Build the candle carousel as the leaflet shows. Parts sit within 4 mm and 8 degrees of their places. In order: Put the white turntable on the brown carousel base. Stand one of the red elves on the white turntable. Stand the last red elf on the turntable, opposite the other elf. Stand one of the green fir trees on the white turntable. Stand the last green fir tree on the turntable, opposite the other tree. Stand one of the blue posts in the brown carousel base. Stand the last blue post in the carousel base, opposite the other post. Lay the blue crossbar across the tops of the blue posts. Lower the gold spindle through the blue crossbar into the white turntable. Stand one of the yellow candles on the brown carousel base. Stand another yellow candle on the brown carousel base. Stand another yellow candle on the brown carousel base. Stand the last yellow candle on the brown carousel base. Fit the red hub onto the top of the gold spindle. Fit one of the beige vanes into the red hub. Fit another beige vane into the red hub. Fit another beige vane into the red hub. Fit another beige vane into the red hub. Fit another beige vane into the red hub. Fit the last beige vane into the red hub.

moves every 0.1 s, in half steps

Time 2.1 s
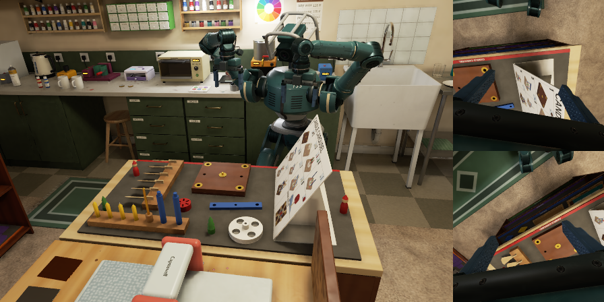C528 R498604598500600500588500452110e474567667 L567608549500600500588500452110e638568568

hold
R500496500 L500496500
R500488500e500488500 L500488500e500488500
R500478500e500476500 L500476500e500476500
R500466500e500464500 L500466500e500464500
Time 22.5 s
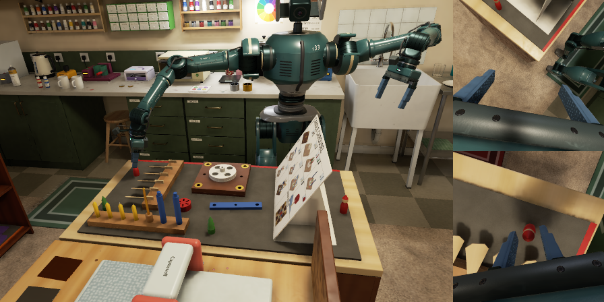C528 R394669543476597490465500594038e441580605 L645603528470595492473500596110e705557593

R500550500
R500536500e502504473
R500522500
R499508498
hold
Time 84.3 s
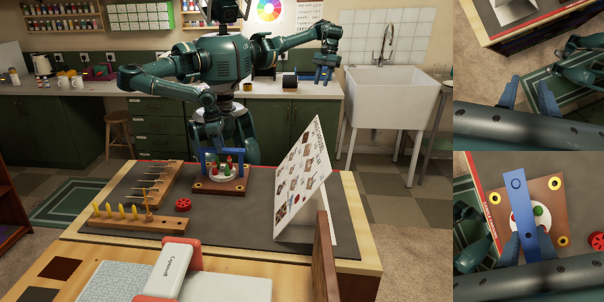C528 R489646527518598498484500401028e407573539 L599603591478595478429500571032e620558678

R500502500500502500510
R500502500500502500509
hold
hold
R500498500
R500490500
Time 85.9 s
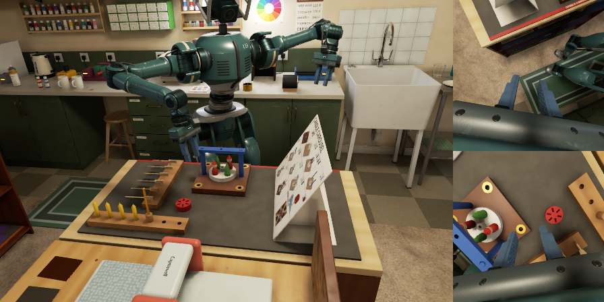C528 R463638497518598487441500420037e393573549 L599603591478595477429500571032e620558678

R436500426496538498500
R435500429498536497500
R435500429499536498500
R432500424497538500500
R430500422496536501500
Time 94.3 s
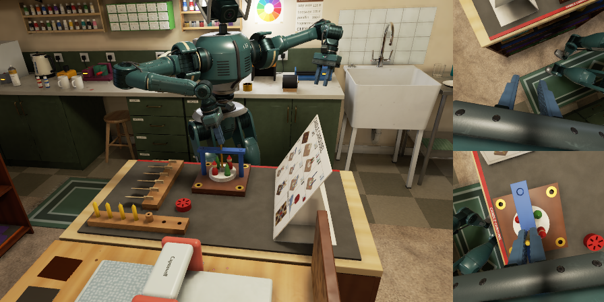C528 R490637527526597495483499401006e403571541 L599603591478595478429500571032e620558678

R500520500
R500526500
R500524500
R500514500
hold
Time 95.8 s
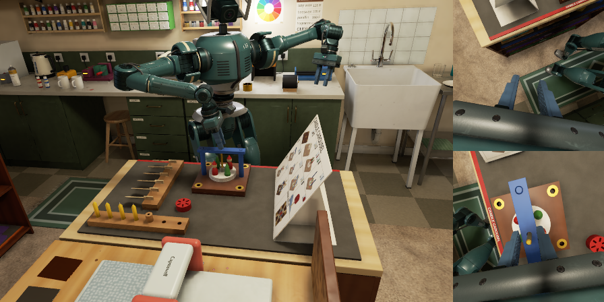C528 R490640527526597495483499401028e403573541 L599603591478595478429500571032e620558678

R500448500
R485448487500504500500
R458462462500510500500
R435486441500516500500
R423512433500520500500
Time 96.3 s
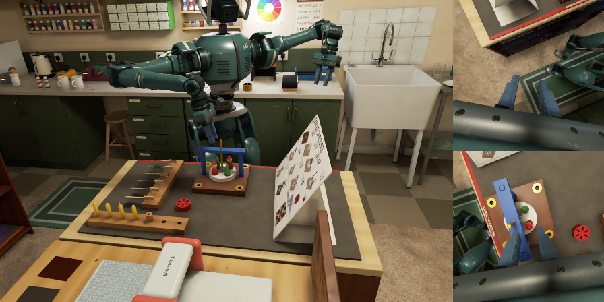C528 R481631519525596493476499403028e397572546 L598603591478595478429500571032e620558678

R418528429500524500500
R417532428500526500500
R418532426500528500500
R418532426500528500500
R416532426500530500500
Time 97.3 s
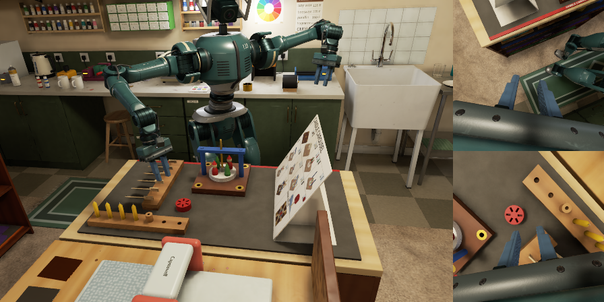C528 R438648480520596482431501427028e389576553 L599603591478595477429500571032e620558678

R418532429500526500500
R422530431498522501500
R428528439498518501500
R440522448498514501500
R454518460498510501500
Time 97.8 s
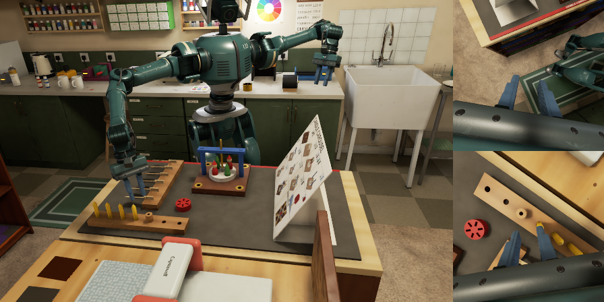C528 R419655464516596479420500440028e396578546 L599603591478595477429500571032e620558678

R472510473500506500500
R485506487
R494502495
hold
hold
R500518500
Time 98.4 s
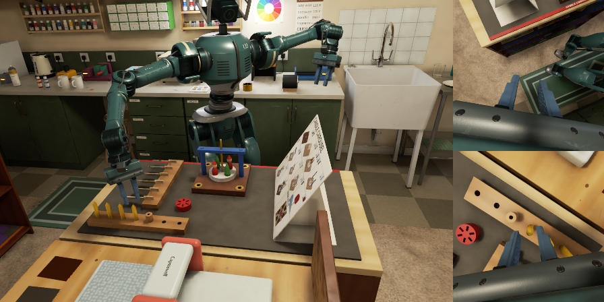C528 R417656461516596479419501442028e399580544 L599603591478595478429500571032e620558678

R500538500
R500552500
R500554500
R500544500
R500530500
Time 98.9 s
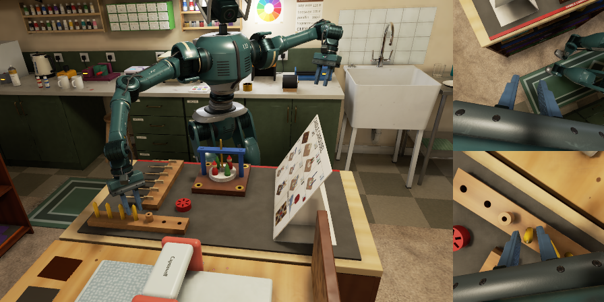C528 R416668461516596479419501442028e403585542 L599603591478595478429500571032e620558678

R500514500
R500504500
hold
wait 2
R500500500500500500481
hold
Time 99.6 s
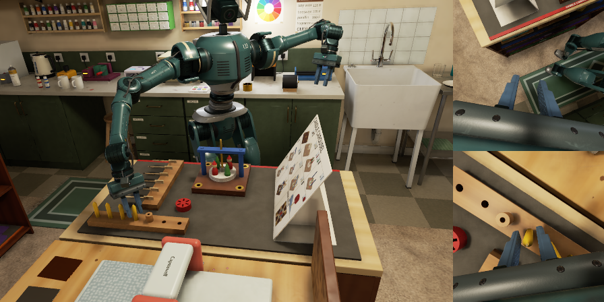C528 R417670461516596479419501442022e403586541 L599603591478595478429500571032e620558678

hold
hold
hold
hold
R500496500
R500478500
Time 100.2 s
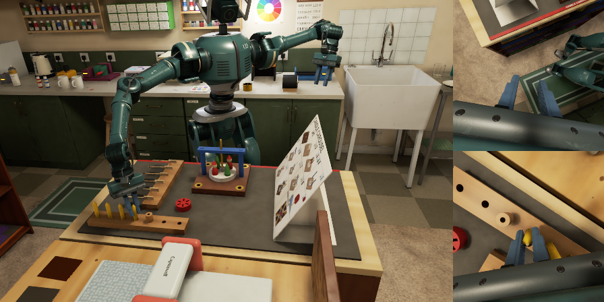C528 R417669461516596479419501442013e403585541 L599603591478595478429500571032e620558678

R503454500
R513436507500494500500
R532428516500486500500e474460515
R561442527500480500500
R584462537500476500500
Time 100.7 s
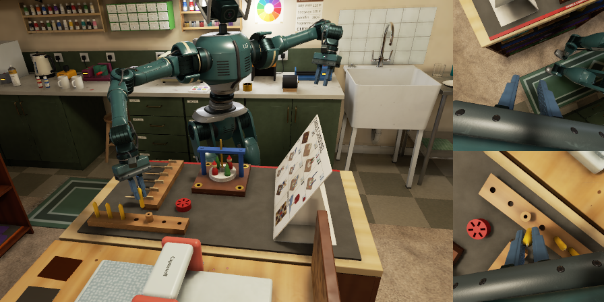C528 R426654466518596480426500433013e397578545 L599603591478595478429500571032e620558678

R597484544500472500500
R601494546500470500500
R604500546502466499500
R604500546502464499500
R601500546502464499500
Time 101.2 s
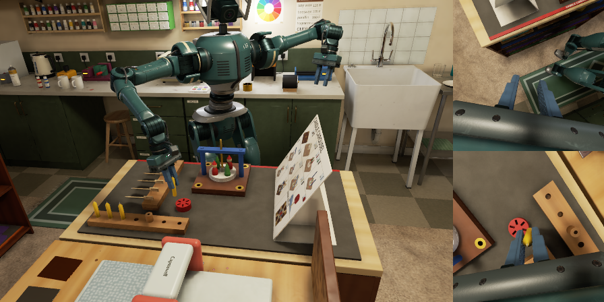C528 R452652478523596486448500414013e398576545 L599603591478595478429500571032e620558678

R601500546500464500500
R602500548500464500500e532494476
R602500548500464500500e538492474
R601500546502464499500e544496472
R602500548502464499500e552500473
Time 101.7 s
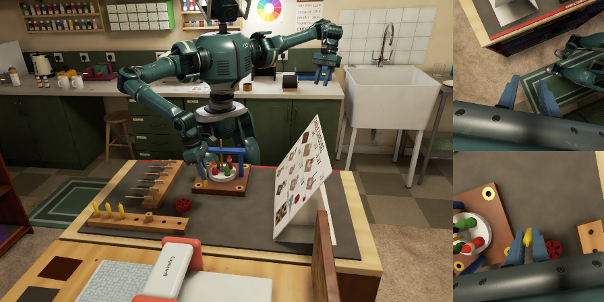C528 R478652490526596495478500402013e407576538 L599603592478595478429500571032e620558678

R599500547500466500500e554500471
R599500547500468500500e559498472
R594510544500472500500e562504473
R589522540502476499500e566508474
R566536530502482499500
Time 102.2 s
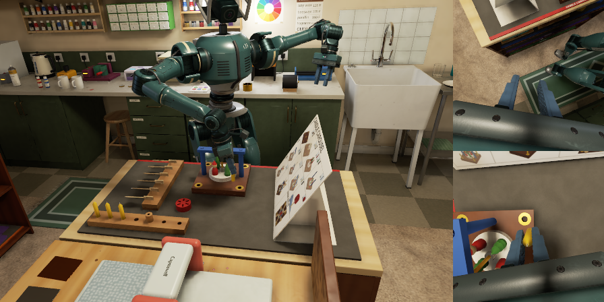C528 R503655502526596502504501400013e423576531 L599603591478595478429500571032e620558678

R543544520500486500500
R517540509
R505528504499496498500
R500514500
R500506500500500500500
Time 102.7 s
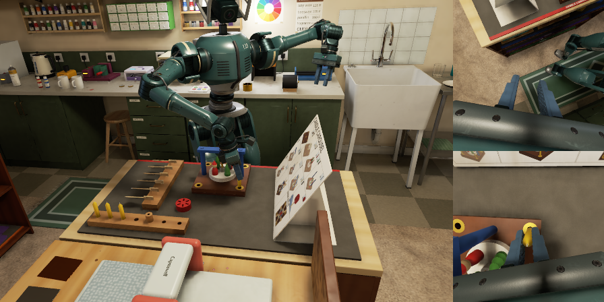C528 R507663504527596503510500400013e429580530 L599603591478595478429500571032e620558678

hold
hold
R500502500
R500506500
R500510500
R500512500
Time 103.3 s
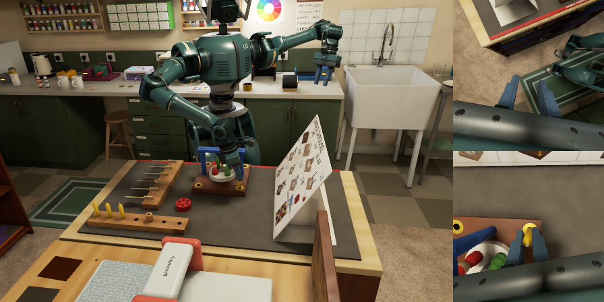C528 R507664504526596503509500400013e429581530 L599603591478595478429500571032e620558678

R500516500
R500522500
R500526500
R500526500
R500516500
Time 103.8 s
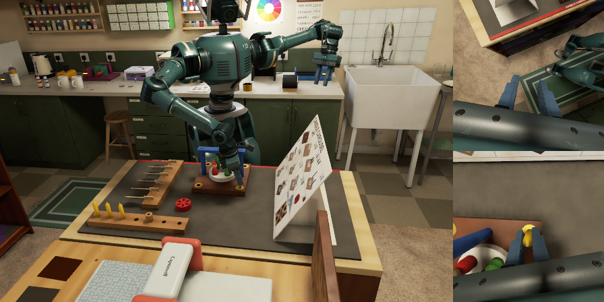C528 R507668504526596503509500400013e430583530 L598603592478595477429500571032e620558678

hold
R500506500
R500500500
hold
hold
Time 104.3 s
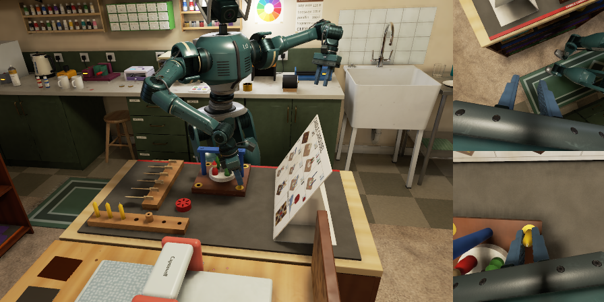C528 R507668504526596503509500400013e430583530 L599603591478595478429500571032e620558678

R500500500500500500515
hold
hold
hold
R500496500
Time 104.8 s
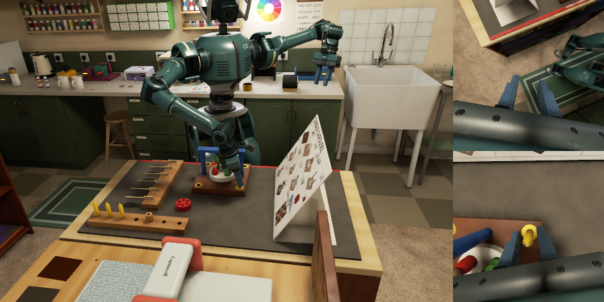C528 R507668504526596503509500400028e430583530 L599603591478595478429500571032e620558678

R500486500
R500472500
R500454500
R493440498500502500500
R465440487500514500500
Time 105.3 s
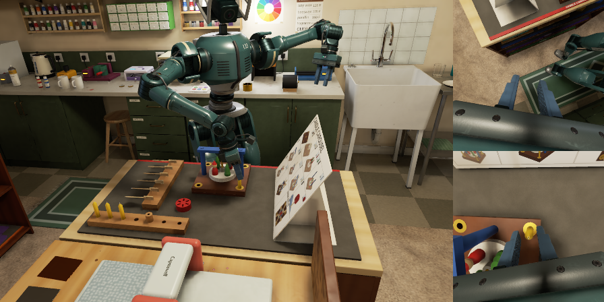C528 R506659504526596503509500400028e427579530 L599603591478595478429500571032e620558678

R431452475500526500500
R408474469500536500500e428480525 Le500500500
R404492467500540500500
R407502468500540500500
R411504470500540500500
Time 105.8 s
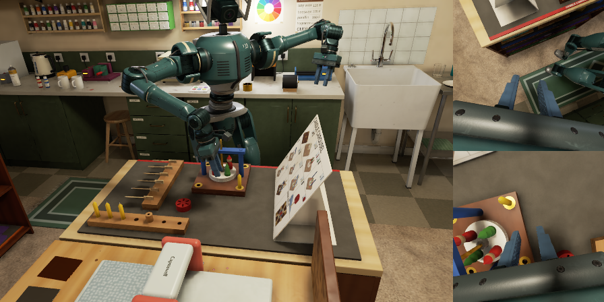C528 R485653496526596494479500402028e410575537 L599603591478595478429500571032e620558678

R415504472500540500500
R419504474501540502500
R421502472501540502500
R424502473500540500500
R425502474500540500500
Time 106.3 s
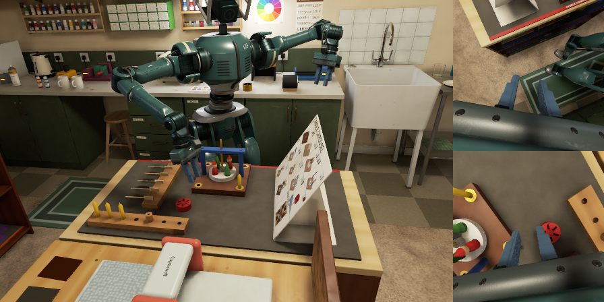C528 R464654489523596486445501416028e399576544 L599603591478595478429500571032e620558678

R425504474500540500500
R428502475498540501500
R428502475498540501500
R426502476500540500500
R423502476500540500500e483498513
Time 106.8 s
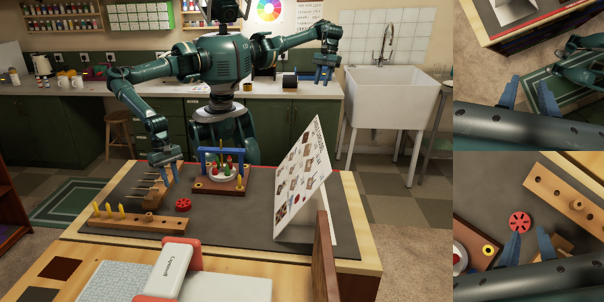C528 R445654482516596479419501442028e392577550 L599603591478595478429500571032e620558678

R423502476500540500500e486496511
R423502476500540500500
R421504475501540502500
R419502474500540503500
R415502472498540501500
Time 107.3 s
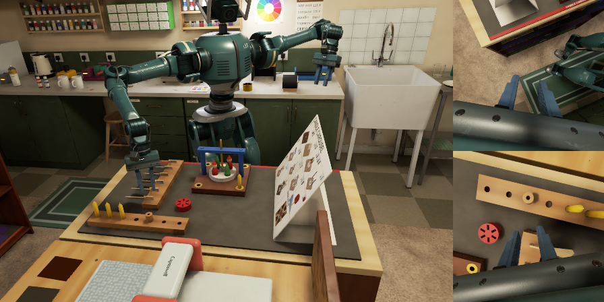C528 R424655475507597475403500475028e389577553 L599603591478595478429500571032e620558678

R411502473500540500500
R407502471500538500500
R404502470498536501500
R412502474498530501500
R427502478500524500500
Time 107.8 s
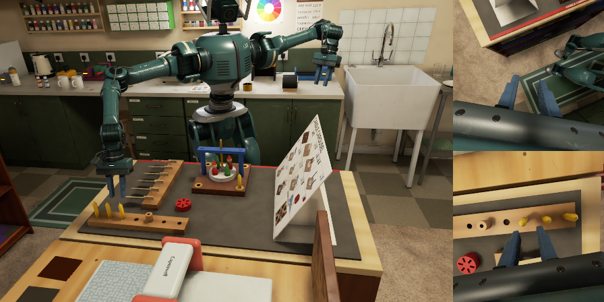C528 R400656468498596474400501508028e390578552 L599603591478595478429500571032e620558678

R448502482500516500500
R467500490498510501500
R484500495
hold
hold
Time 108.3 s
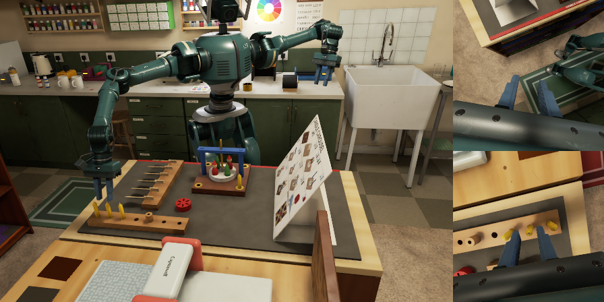C528 R392656465496596474401500516028e391578551 L599603591478595478429500571032e620558678

hold
hold
R500518500
R500538500
R500554500e518510481
R500556500
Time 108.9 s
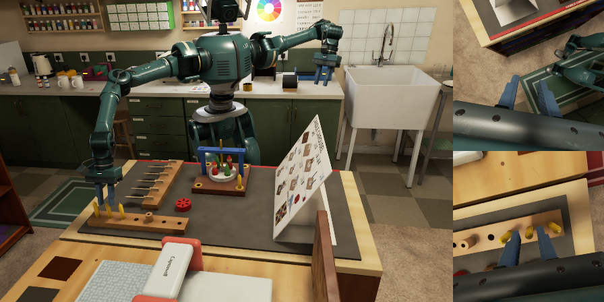C528 R392663465496596474401500516028e393580549 L599603591478595478429500571032e620558678

R502542499500500500500
R501530502
R500514500
hold
hold
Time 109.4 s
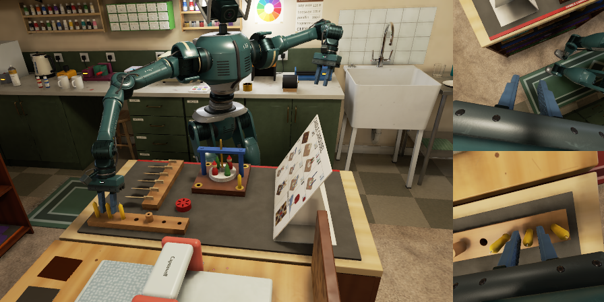C528 R392670465496596474401500516028e396582546 L599603591478595478429500571032e620558678

R500500500500500500481
hold
hold
hold
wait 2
R500496500
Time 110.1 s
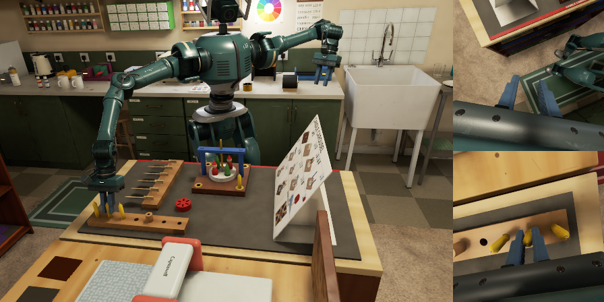C528 R392670465496596474401500516013e396582546 L599603591478595478429500571032e620558678

R500478500
R501454502
R511432504500494500500
R526420511502488499500
R553424520502482499500
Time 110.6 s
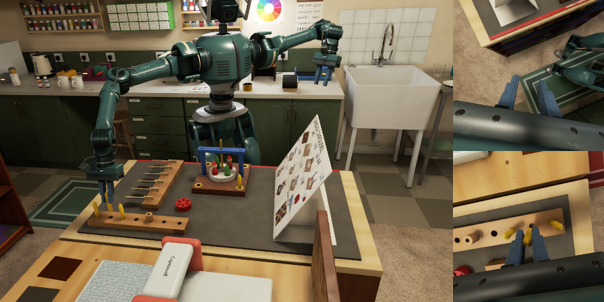C528 R395657466497596474401500512013e391578551 L599603591478595478429500571032e620558678

R577440532500480500500
R595462538500476500500
R602480541500474500500
R606492540500472500500
R606500542502472499500
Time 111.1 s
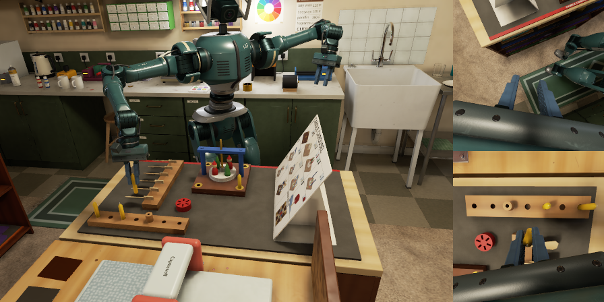C528 R418647476502596473400500490013e386576557 L599603591478595478429500571032e620558678

R607502544502470499500
R608500543502468499500
R608500543500470500500e519492478 Le500502500
R606500542500470500500e523488475
R606500542500472500500
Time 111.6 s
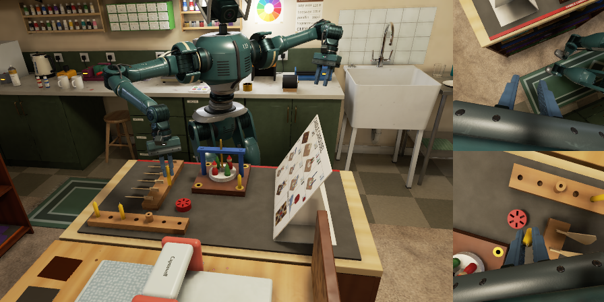C528 R446647487509596475407500464013e389575553 L599603591478595478429500571032e620558678

R607502544502472499500
R604502544502476499500
R599500540502478499500
R584502534500482500500
R568504526499488498500e539492472
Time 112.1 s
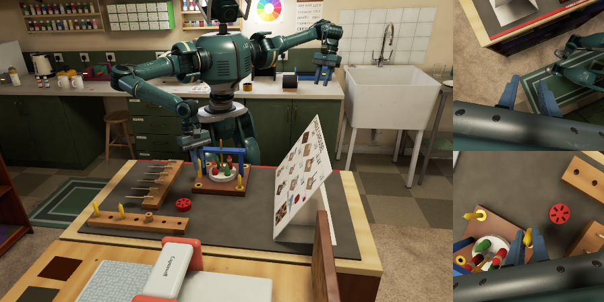C528 R472647498514597478417500445013e400574543 L599603591478595478429500571032e620558678

R545510519499492498500
R523512510
R509508506
hold
R500500500
hold
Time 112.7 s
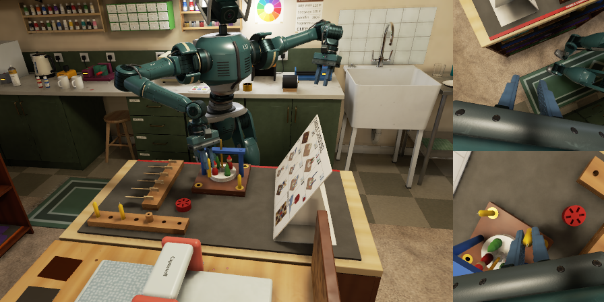C528 R479649501516596478419500442013e404573540 L599603591478595478429500571032e620559678

hold
B498497500
B493491500
B488484500
B483478501
B480473501
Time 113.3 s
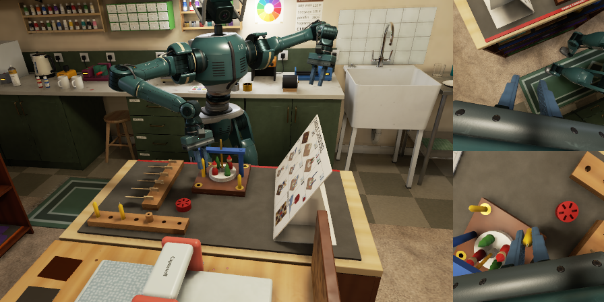C528 R471649502516596478418500442013e397573541 L591603592478595478429500571032e612559679

B477469501
B474466501
B473464501
B472464501
B474465501
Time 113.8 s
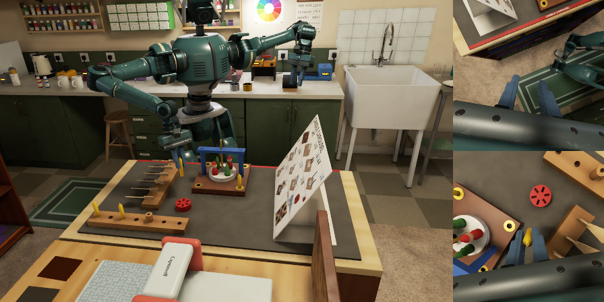C528 R450649504516596478419500442013e375573544 L569603596478595477429500570032e590559682

B475466501
B477469501
B480474500
B484480500
B489486500
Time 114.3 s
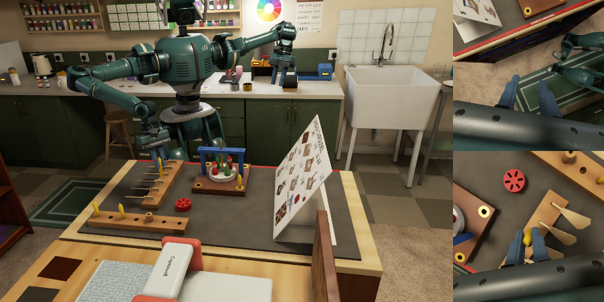C528 R431649507516596478419500442013e356573546 L550603598478595477429501570032e571559685

B494492501
hold
hold
hold
hold
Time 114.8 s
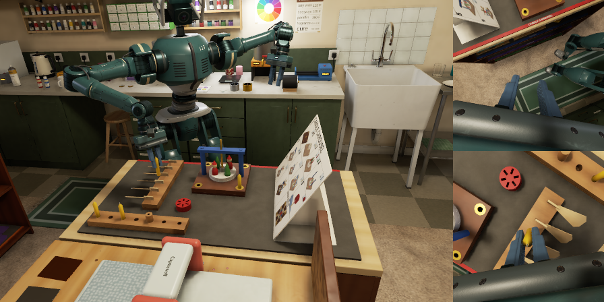C528 R429649507516596478419500441013e354573546 L549603598478595477429500570032e569559685

hold
R500482500500498500500
R503462500500496500500
R511432504500492500500
R519412508500490500500
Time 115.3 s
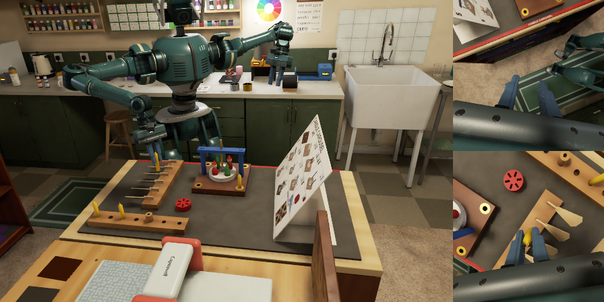C528 R430642507516596479421500439013e353572547 L548603598478595477429500570032e569559685

R535402516500486500500
R551408524500484500500
R570422529501484502500e544460479
R584438534501482502500e561456474
R592456538500480500500
